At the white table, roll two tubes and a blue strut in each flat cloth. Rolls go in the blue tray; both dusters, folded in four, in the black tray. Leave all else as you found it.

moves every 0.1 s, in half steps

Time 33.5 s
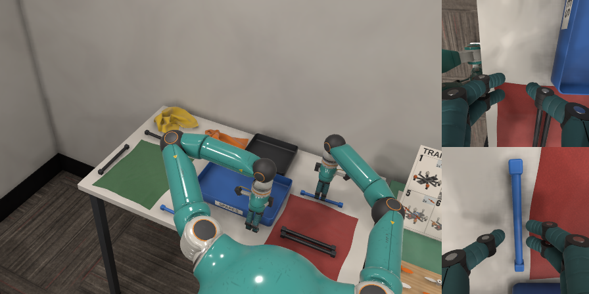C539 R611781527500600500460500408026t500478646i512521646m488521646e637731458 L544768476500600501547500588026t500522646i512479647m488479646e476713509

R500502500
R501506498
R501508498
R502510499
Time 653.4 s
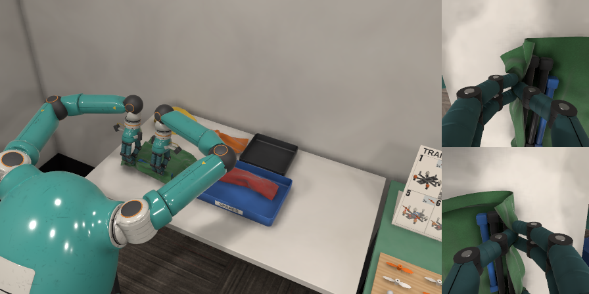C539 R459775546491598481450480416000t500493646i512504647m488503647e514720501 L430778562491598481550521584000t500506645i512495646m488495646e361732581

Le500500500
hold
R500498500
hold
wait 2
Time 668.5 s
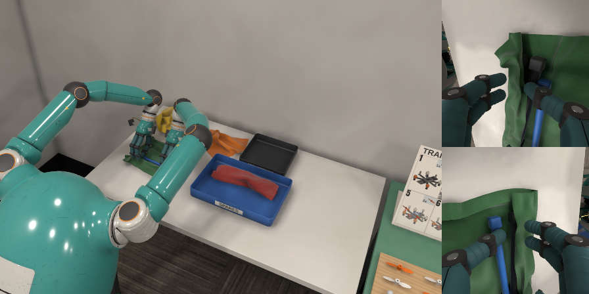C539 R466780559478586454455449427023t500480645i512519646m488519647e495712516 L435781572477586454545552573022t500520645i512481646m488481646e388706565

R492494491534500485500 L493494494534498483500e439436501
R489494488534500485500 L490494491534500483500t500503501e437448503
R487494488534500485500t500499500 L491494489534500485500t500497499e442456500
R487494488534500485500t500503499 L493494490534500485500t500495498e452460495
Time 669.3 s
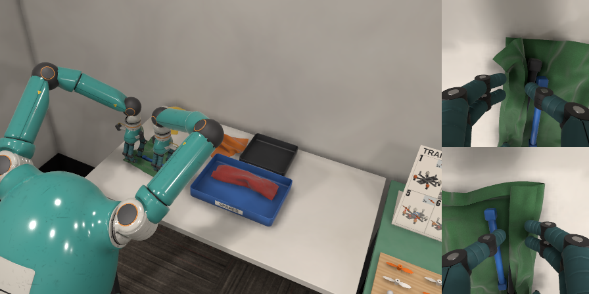C539 R461779555501600501448501414023t500479646i512519646m488519647e502694499 L432780570500600502552498586023t500521645i512481646m488481646e366687563

R490500491522500490500e515500484 L494500492522500490500e476488497
R490500491519500493500e510496488 L496500493517500490500e480492498
R493500494512500495500 L497500495510500494500
hold
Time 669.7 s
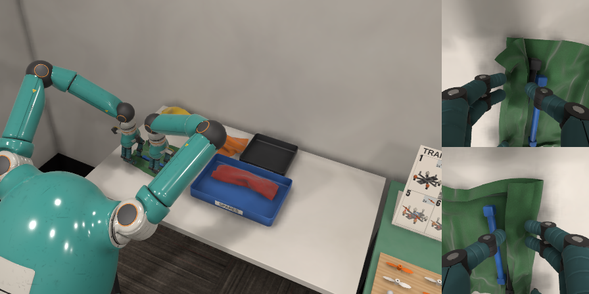C539 R460779554506599513449514415023t500479646i512519646m488519647e504693497 L432780569506599512551486585023t500520645i512481646m488481646e363685563

hold
L499500502500500500500
hold
hold
R499500498501500502500t500502499m500499500 L501502496501500498500t500499500e494506507
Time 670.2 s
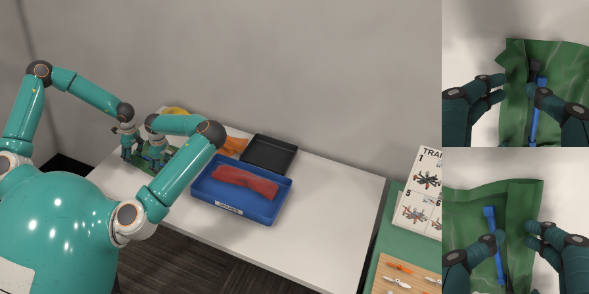C539 R460779554506599513449514415023t500479646i512519646m488519647e504693497 L432780569506599512551486585023t500520645i512481646m488481646e362685563

R499500496503500503500t500506498i500496499m500496499 L504502495502500494500t500493498i500505499m500505499e491510510
R497500495505502504500t500502500i500499500m500499500 L506500493502500494500t500498500i500501500m500501500e489510509
R495500495507502504500t500506498i500495498m500495498 L507500491502502492500t500492497i500506498m500506498e490508507
R495500495507502506500t500499501i500499501m500500501 L507500490500502492500t500499500i500501500m500501500e490508507
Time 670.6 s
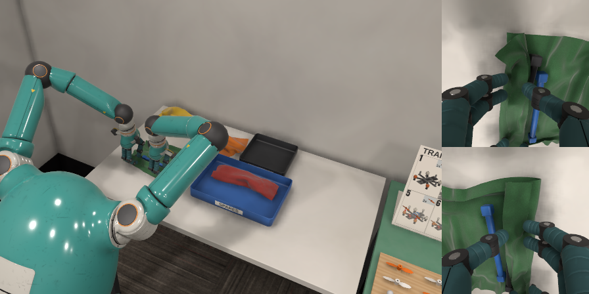C539 R459779553504599515448515416017t500483645i512518646m488517646e506693495 L433780568510599513551484585016t500517644i512483646m488483646e360687565

R495500496509502507500t500502500i500498500m500498500e518512488 L509500490501500490500t500495498i500504499m500504499e489510509
R495502496509502507500t500497501i500501501m500501501 L510502493501500490500t500502501i500499501m500499501e489510509
R496502499509502507500e520516489 L512502493501502490500t500504502i500498501m500498501e489512509
R495502503509502507500 L512502493503502490500e493514510
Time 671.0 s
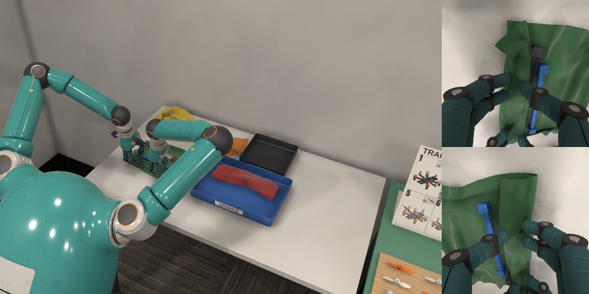C539 R458779552499597522445518418016t500483645i512516646m488516646e510696492 L435780565518597514550479584013t500515644i512485646m488485646e358689566

R495508505509502507500 L512506495503500488500i500498501e493514510
R496508505509502505500 L513506498501500490500e493514510
R498508506507502504500 L511508499500502492500e495516511
R505504512 L510504507e497514510
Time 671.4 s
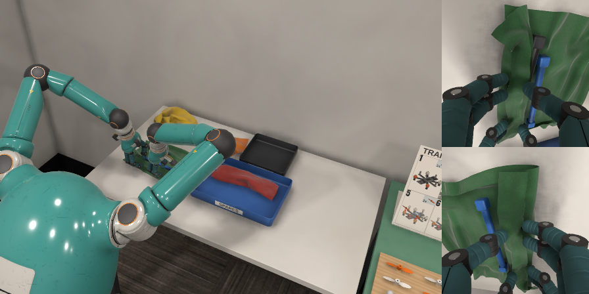C539 R457780553496596528444521420017t500482645i512517646m488516646e511697491 L438781565524596515549475583017t500518645i512483647m488483646e357692569

R508502515 L509502513
R510502517 L510500517
R512500518 L510500517
R512500518 L510500515
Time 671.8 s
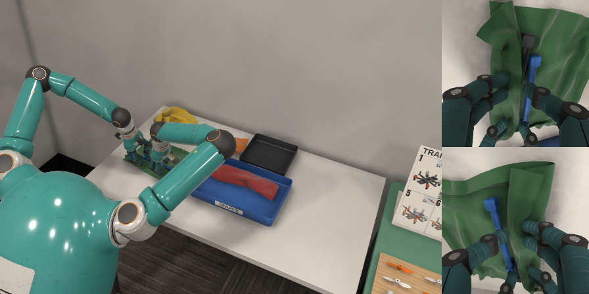C539 R459780557496596528443521420017t500482645i512517646m488516646e512698492 L440782568526596515549474583017t500518645i512483647m488483646e358694570

R508500515 L508500515
R507500512 L508500515
R507500512 L507500512
R507500512 L507500510
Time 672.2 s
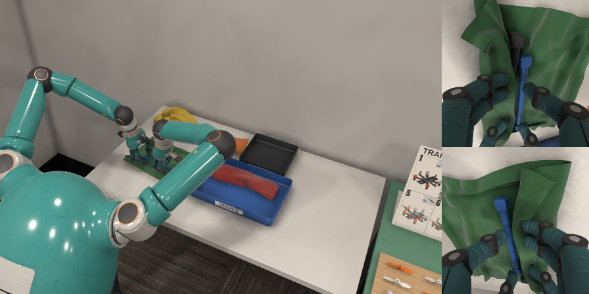C539 R461780560496596528443521420017t500482645i512517646m488516646e512699493 L442782571526596515549474583017t500518645i512483647m488483646e359695570

R507500512 L506500510
R506500510 L506500510
R506500508 L504500509
L503500505
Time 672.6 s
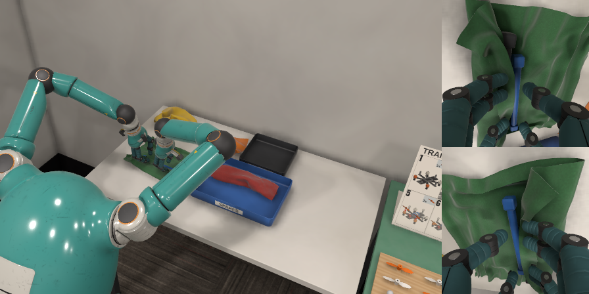C539 R462780562496596528443521420017t500482645i512517646m488516646e512700493 L443782573526596515549474583017t500518645i512483647m488483646e359696571

hold
hold
hold
hold
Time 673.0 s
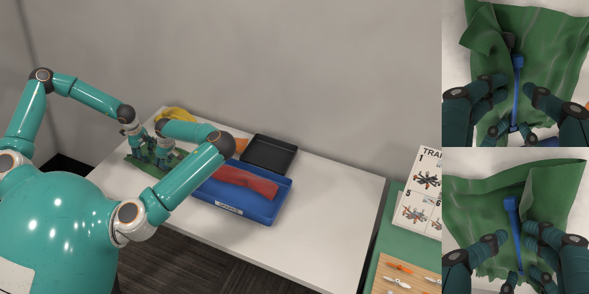C539 R463780562496596528443521420017t500482645i512517646m488516646e512700493 L443782573526596515549474583017t500518645i512483647m488483646e359696571

hold
hold
R501498504 L501500502
R502498507502500501500 L505500505
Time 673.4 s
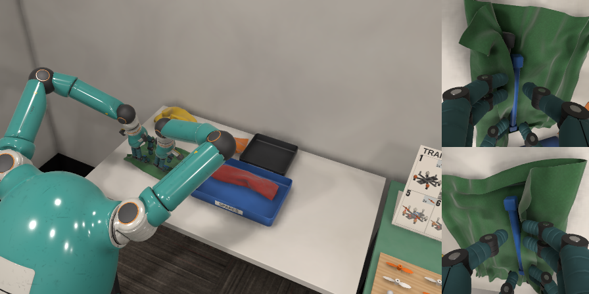C539 R463780563496596529443521420017t500482645i512517646m488516646e512700493 L443782573526596515549474583017t500518645i512483647m488483646e359696571

R504500507 L507500506
R506500508 L506500508
R506500510 L506500508498500499500
R505500512 L506502510
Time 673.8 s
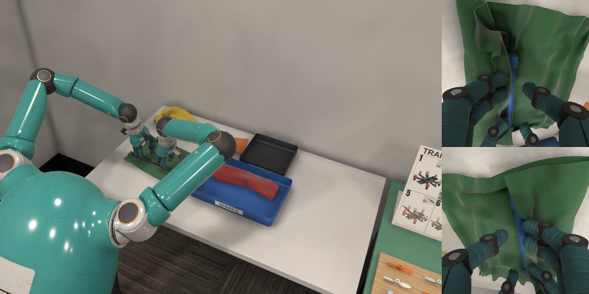C539 R464780565495595529443522421017t500482645i512517646m488516646e512701494 L445782575526596514549474583017t500518645i512483647m488483646e360697571

R507500512 L507500510
R507500512 L507500510
R507500510 L507500510
R506500510 L506500510
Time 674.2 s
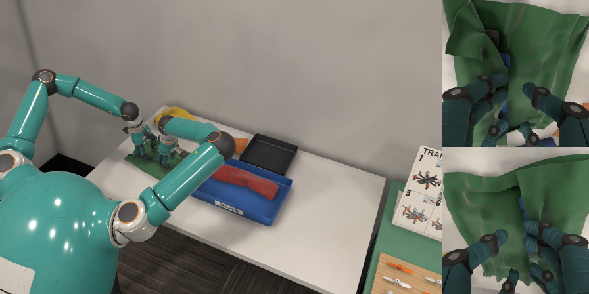C539 R465780567495596529443522421017t500482645i512517646m488516646e512702494 L446782577526596514549475583017t500518645i512483647m488483646e361698572

R506500510 L506500510
R506500510 L506500510
R506502508 L504500507
R504502507 L502500507
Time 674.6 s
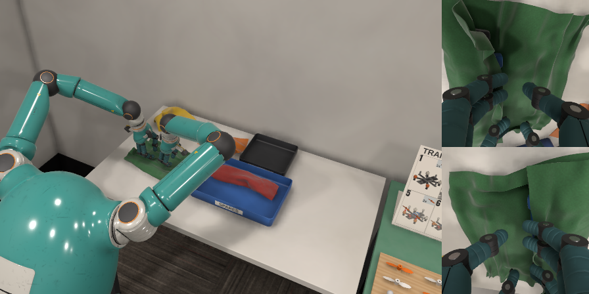C539 R466780569495596529443522421017t500482645i512517646m488516646e512703495 L447782579526596514549475583017t500518645i512483647m488483646e362699572

hold
hold
hold
hold
R503492503496498499500t500493500i500507500m500508500 L501490502499500502500
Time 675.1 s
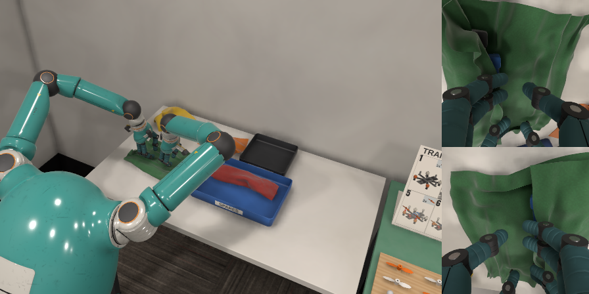C539 R467780570495595529443522421017t500482645i512517646m488516646e511703495 L448782579526596514549474583017t500518645i512483647m488483646e362699572

R504484507492496498500 L500480506501502504500
R506480510488496499500m500506500 L498476506500502506500
R509482511486496498500e484492514 L495478505498504506500
R511486513487494496500 L491482502498502506500
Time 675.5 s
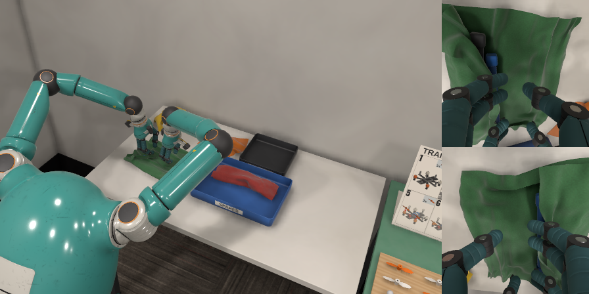C539 R468777571496598522446516417031t500475645i512523646m488523647e509702498 L447777581522597513552477582017t500518645i512483647m488483646e362698571

R512488516487494496500 L484486498501502504500e491484493
R513492518488496497500 L476488491
R517496521489496495500 L469488485501502502500
R518498524489496495500 L464492481
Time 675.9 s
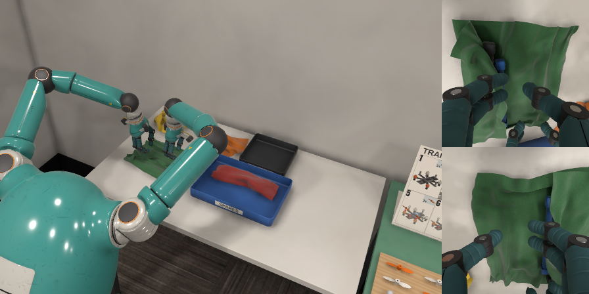C539 R471775575498599513450510414031t500475645i512523646m488524647e505703503 L442774579520597514553477582017t500518645i512483647m488483646e358695570

R522498525490496497500 L460494478501500502500
R522498525490496497500 L462498479503500503500
R520500524491496495500 L468500482503502503500
R519502522493496496500 L471504485503502503500e479500500
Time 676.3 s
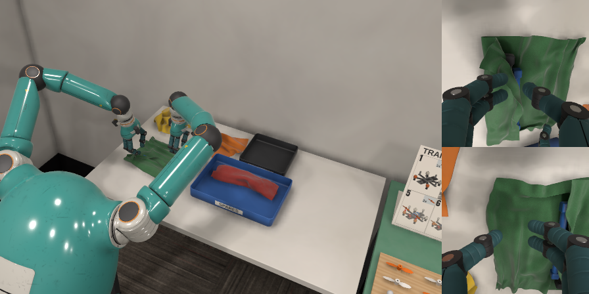C539 R476775580500600505452505412031t500475645i512523646m488524647e501706508 L434774575519597516554476581017t500518645i512483647m488483646e352693569

R517504521494498498500 L473510484503502503500e479510507
R513508518496500501500 L475512485503500503500e482508505
R512510516496500501500 L479512488503500503500e487504502
R511512513 L480512488e487500501
